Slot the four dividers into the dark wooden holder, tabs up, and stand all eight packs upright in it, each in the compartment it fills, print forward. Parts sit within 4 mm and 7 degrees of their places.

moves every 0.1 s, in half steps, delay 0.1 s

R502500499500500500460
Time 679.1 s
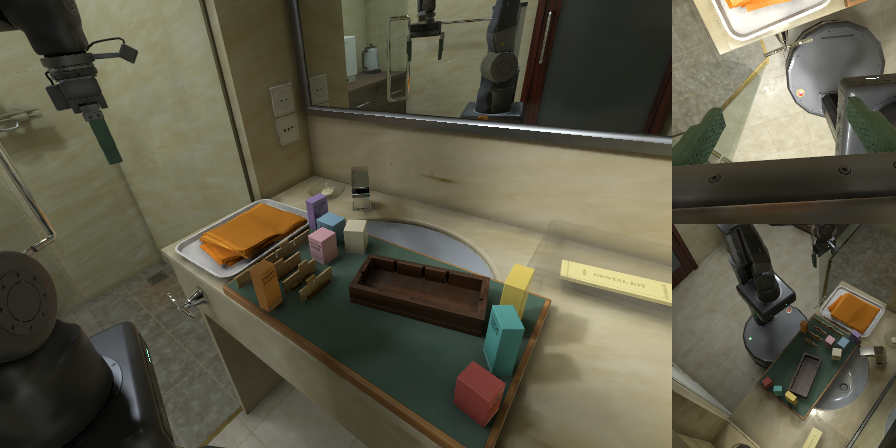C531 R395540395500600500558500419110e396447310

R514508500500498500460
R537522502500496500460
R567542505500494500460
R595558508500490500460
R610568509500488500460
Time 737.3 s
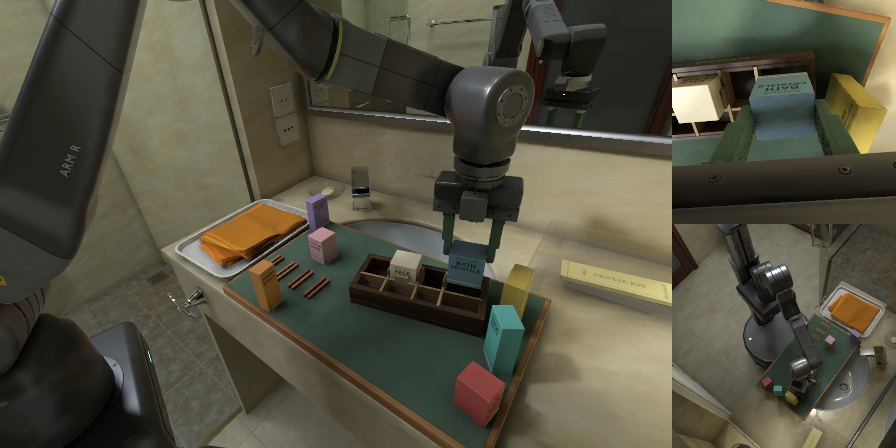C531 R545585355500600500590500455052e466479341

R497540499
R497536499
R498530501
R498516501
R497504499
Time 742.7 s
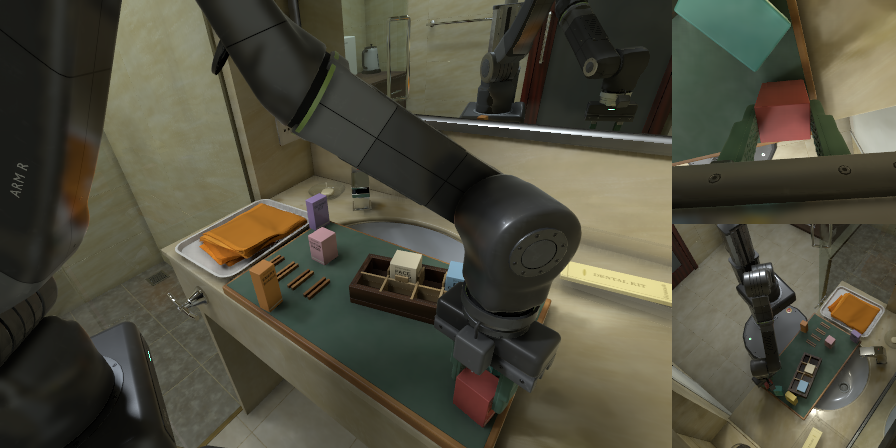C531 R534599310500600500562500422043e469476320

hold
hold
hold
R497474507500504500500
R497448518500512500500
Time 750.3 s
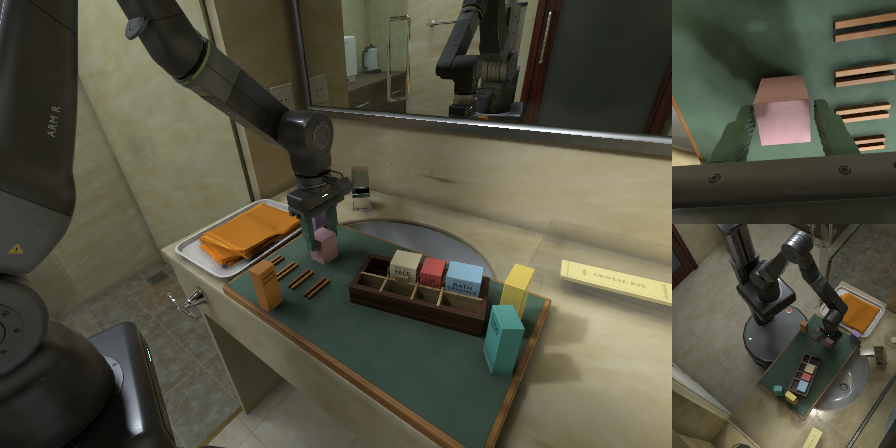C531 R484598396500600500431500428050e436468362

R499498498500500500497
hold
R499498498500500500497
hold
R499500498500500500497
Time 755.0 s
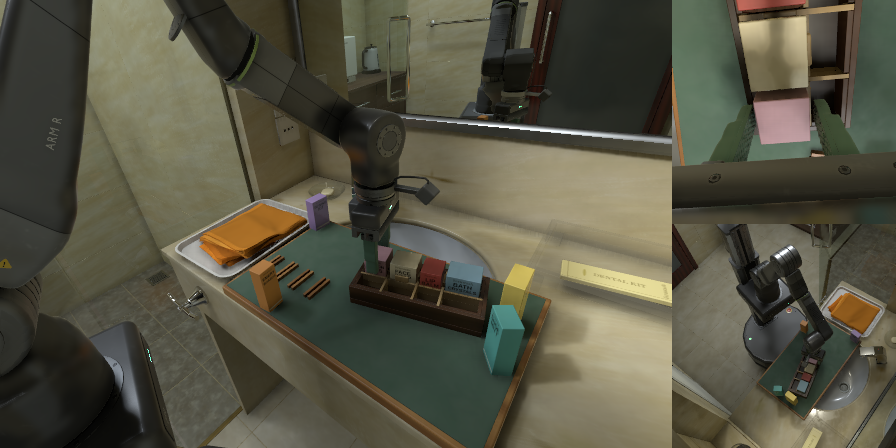C531 R511592371500600500456500410052e448467349

R487448499
R457458492500504500500
R422468485500508500500
R396476481500510500500
R386482480500510500500
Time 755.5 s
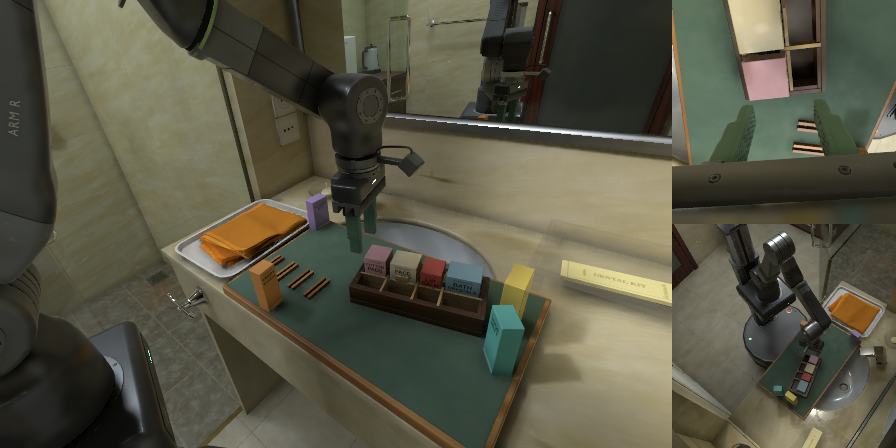C531 R499581369501600500452500412052e434458342

R382486478501512502500
R382486478501512502500
R390486480500510500500
R401488482500508500500
R427494485499508503500
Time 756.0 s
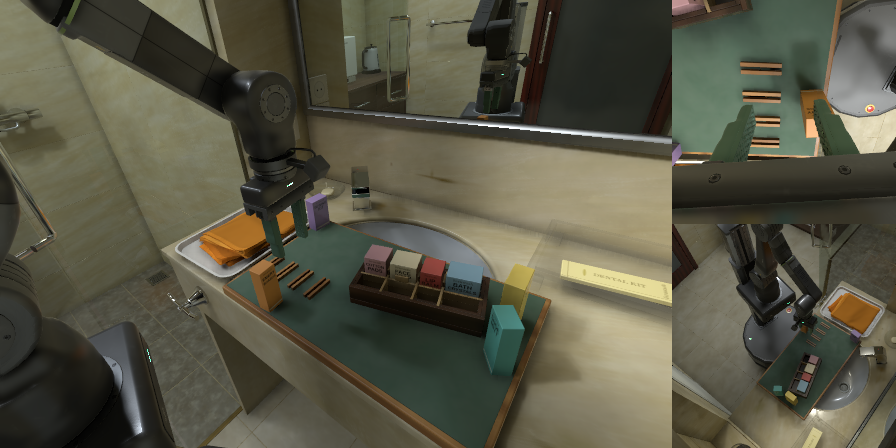C531 R468577364501600500444501417052e412450331

R451502491
R476512496
R493520500
R500514500
hold
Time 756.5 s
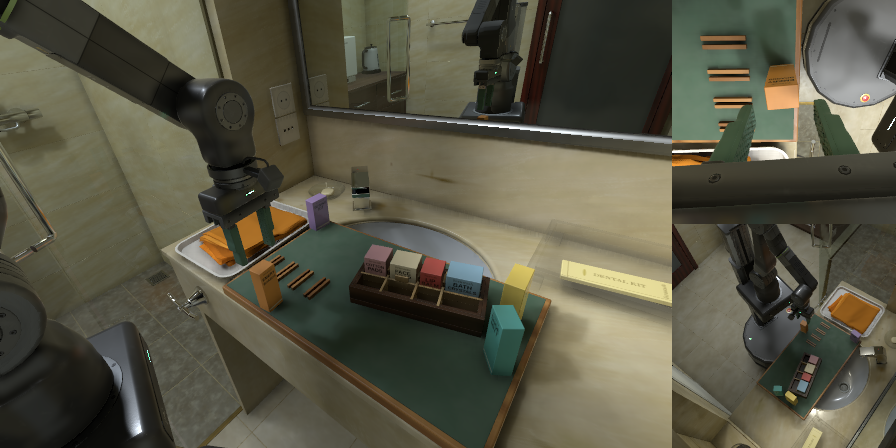C531 R459579363500600500441500419052e410449331

hold
R500514500502502499500
R502530499502502499497
R502540499
R499542498
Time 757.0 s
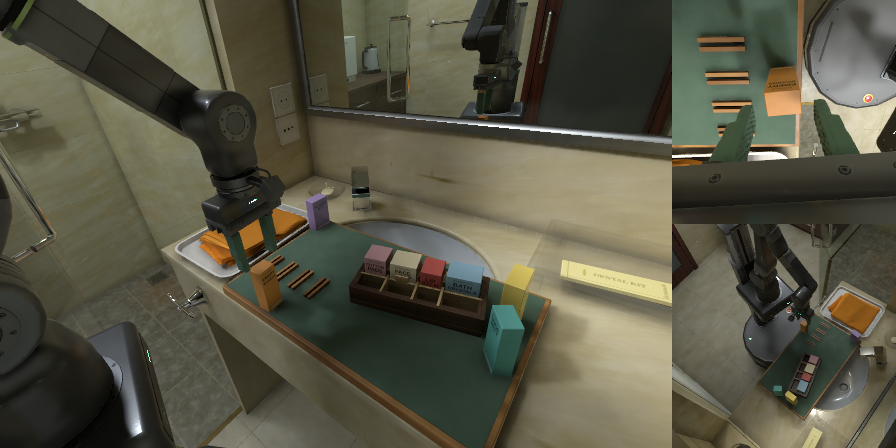C531 R459584363500600500441500420052e414451335

R500536500500500500497
R500526500
R499514498500500500497
hold
R499498498500500500497
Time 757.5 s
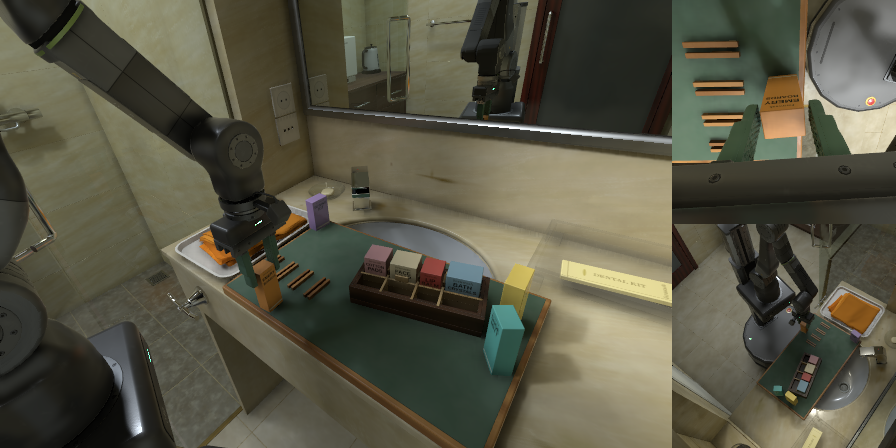C531 R459591363500600500441500420043e418453340

hold
R500500500500500500497
hold
R499500498500500500497
R499498498
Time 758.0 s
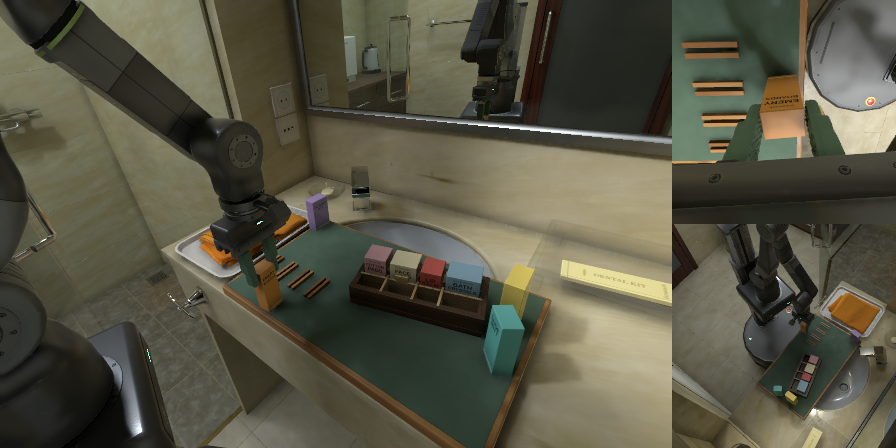C531 R459591363500600500441500420035e418453340

R499498498500500500497
hold
hold
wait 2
R517482496500488500500
R539464494500472500500
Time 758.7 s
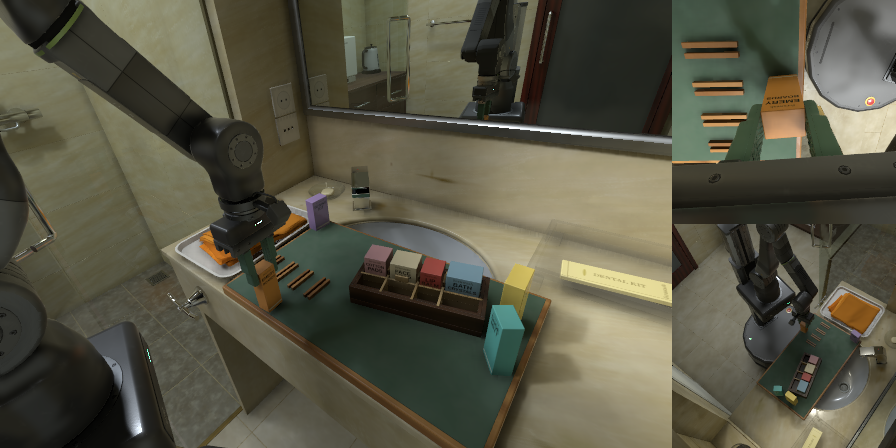C531 R461590362500600500443500417034e418452339

R573456489502446499500
R604456484500424500500
R619458482500414500500
R622460479499412498500
R622460479499410498500
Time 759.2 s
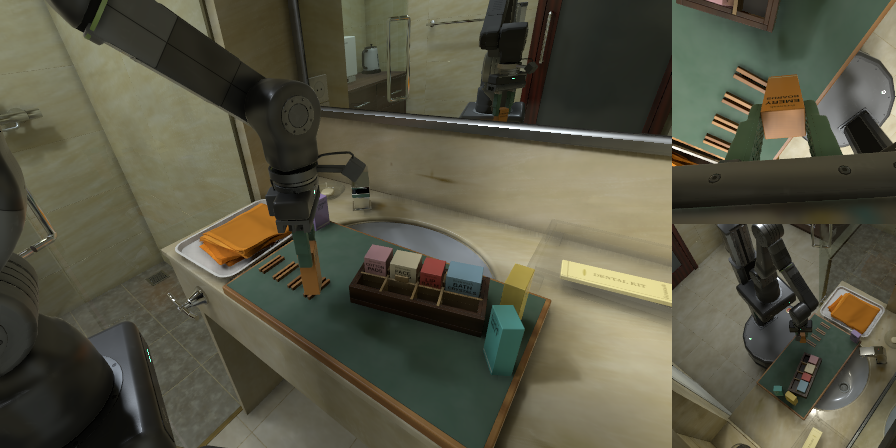C531 R488578358500600501507501400034e427454335

R623460481499410498500
R622460479499410498500
R618462480500412500500
R604472484500422500500
R586486486501434497500
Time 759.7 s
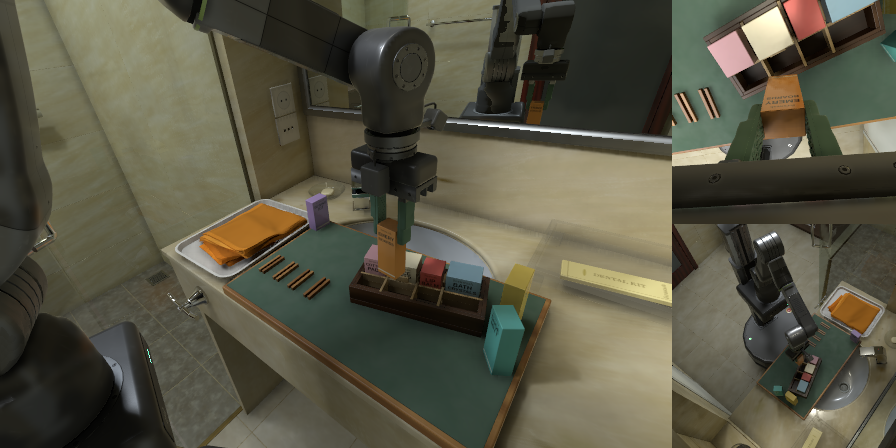C531 R520568353499600500577501437034e444461335

R556504491501456497500
R530516495499476498500
R511514498
hold
hold
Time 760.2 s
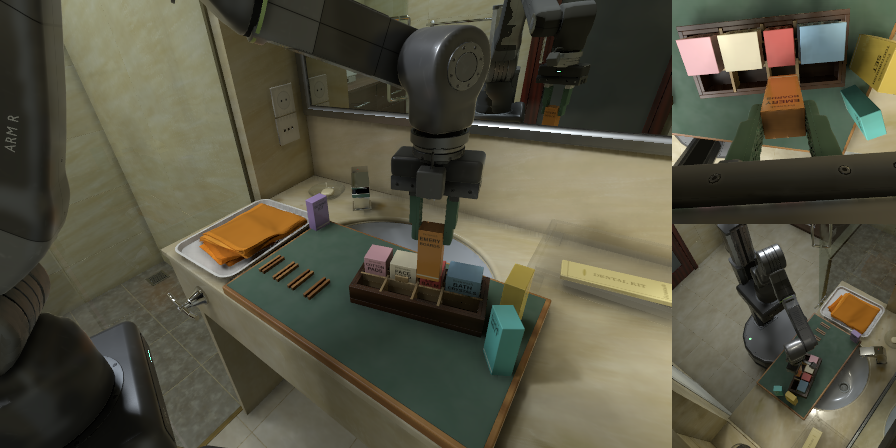C531 R529570351500600500590500455034e450465336

hold
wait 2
R497518502
R497538502
R497546499500498500500
R497542499
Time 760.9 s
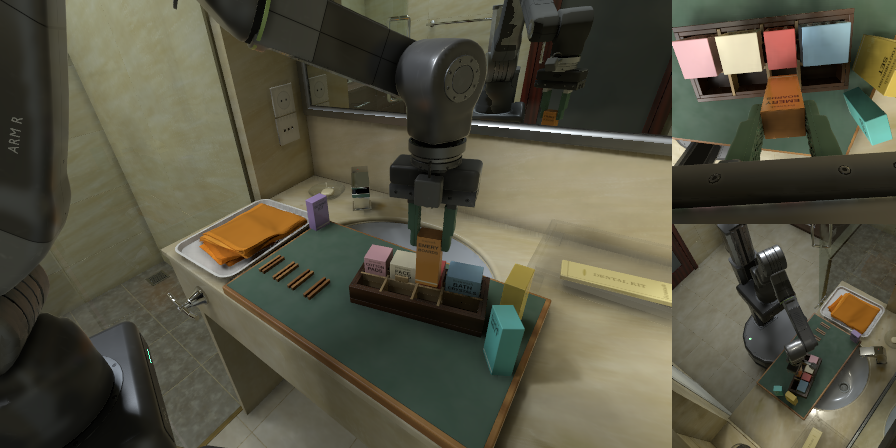C531 R529576351500600500590500455034e453467337

R497540499502500499500
R498538501
R499534498
R497528499
R497516499
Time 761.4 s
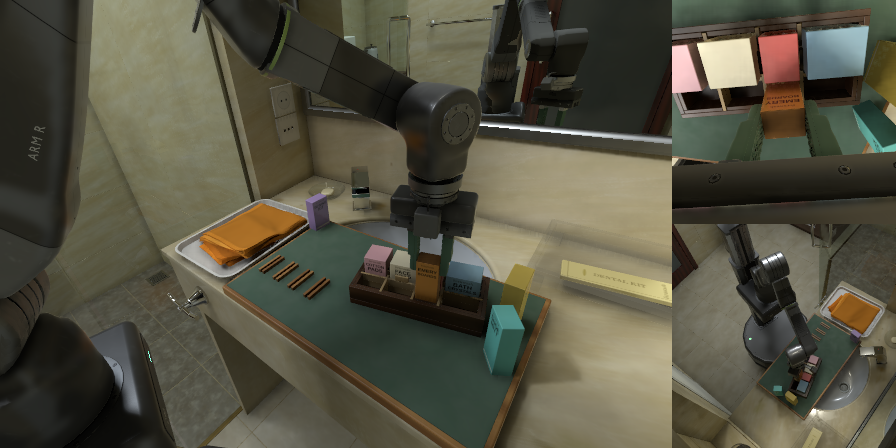C531 R529587351500600500590500456034e458470339

hold
hold
R497498499500500500510
hold
hold
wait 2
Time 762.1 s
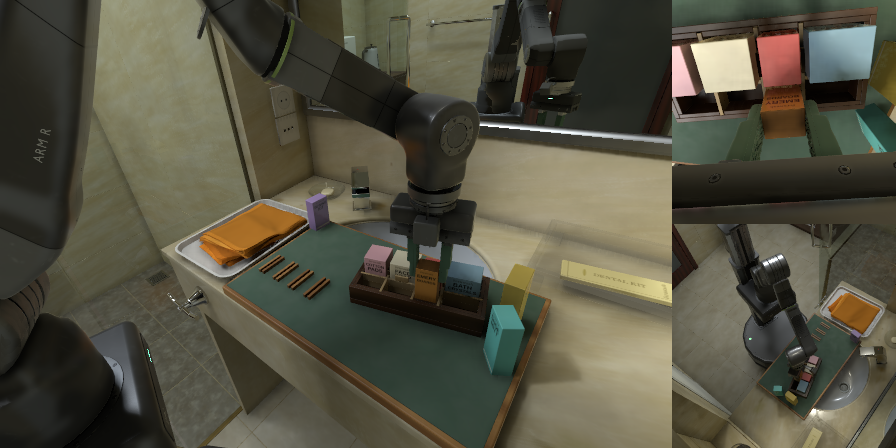C531 R529588351500600501590500456044e458471339

hold
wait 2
R500474500
R500450500
R503442498500502500500
R515450493500504500500
